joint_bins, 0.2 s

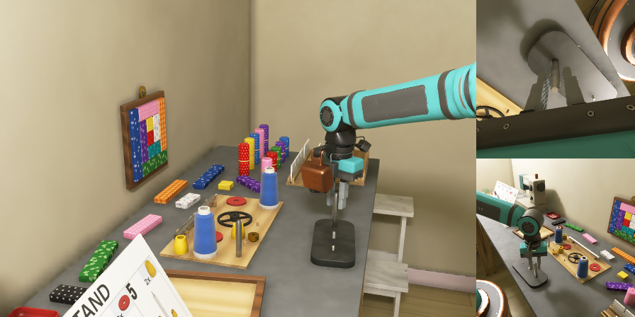R joints 27 -11 118 0 72 -107, 483 -212 86, 0 0 -100, -99 16 0, 23. Base. Camera 30 867 572, 54 -78 -31, -82 -57 0

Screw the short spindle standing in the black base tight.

128 128 128 128 127 45 53 128 128 128
